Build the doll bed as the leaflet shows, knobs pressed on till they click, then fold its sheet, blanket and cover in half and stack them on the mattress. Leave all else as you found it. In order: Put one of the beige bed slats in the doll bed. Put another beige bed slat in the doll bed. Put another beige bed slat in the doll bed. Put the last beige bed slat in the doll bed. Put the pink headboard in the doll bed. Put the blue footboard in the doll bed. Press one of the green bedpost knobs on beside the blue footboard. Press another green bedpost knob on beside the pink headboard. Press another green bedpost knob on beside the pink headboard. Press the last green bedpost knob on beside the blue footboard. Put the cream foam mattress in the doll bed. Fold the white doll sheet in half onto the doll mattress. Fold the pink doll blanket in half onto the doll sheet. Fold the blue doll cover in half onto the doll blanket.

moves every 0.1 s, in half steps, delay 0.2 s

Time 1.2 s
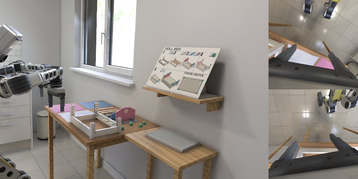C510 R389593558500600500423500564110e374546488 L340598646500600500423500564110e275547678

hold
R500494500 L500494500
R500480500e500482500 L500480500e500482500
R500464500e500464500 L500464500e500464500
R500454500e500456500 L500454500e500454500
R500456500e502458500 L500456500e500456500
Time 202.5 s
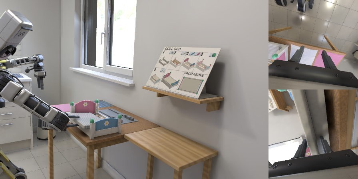C510 R413621595580510559492599494045e410593508 L330581650507600505440500580060e256543654

R476500481
R482498488
R488500492
hold
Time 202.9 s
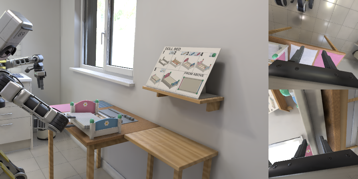C510 R407621591580510559492599494045e409594507 L330581650507600505440500580060e256543654

hold
hold
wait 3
R502500502
hold
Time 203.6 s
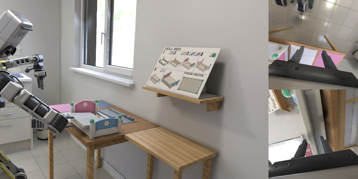C510 R406621590580510559492599494045e408595507 L330581650507600505440500580060e256543654

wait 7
R500500498500500500460
R500500498500500500460
R500500500500500500460
hold
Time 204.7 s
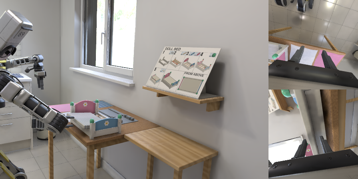C510 R406621590580510559492599494045e409595507 L330581650507600505440500580060e256543654

hold
hold
R500500500500500500468
hold
hold
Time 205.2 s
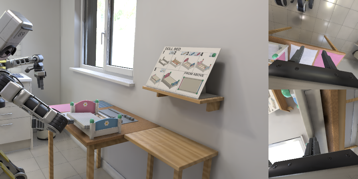C510 R406621590580510559492599494000e409595507 L330581650507600505440500580060e256543654

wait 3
R504500502
R508500506
R512500508
R512500510
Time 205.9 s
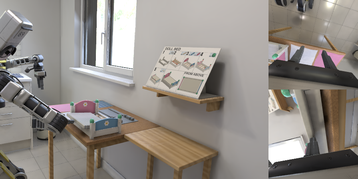C510 R406621591580510559492599494000e409595507 L330581650507600505440500580060e256543654

R514498510
R514498510
R514500510
R514500510
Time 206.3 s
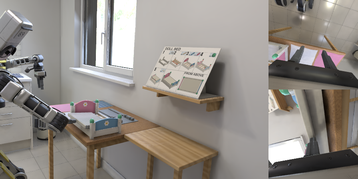C510 R409621593580510559492599494000e409594507 L330581650507600505440500580060e256543654

R514500510
R514500510
R512500510
R512498508
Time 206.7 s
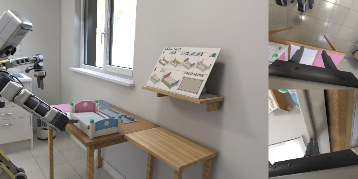C510 R412621595580510559492599494000e410593508 L330581650507600505440500580060e256543654

R512500508
R510500506
hold
hold
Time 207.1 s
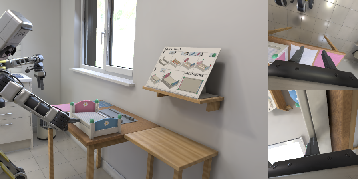C510 R415621597580510559492599494000e410592508 L330581650507600505440500580060e256543654

R500500500
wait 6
R502500502
R504500504
R506500504
R508500506
R510500506
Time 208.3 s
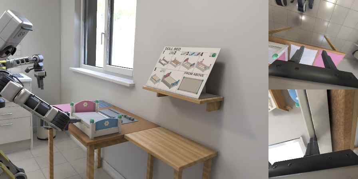C510 R415621597580510559492599494000e410592508 L330581650507600505440500580060e256543654

R508500506
R506500504
R504500504
hold
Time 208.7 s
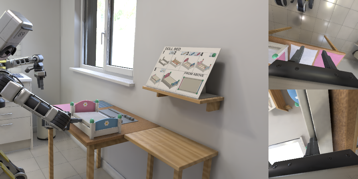C510 R417621599580510559492599494000e410592509 L330581650507600505440500580060e256543654

hold
R502500500
hold
R500500500
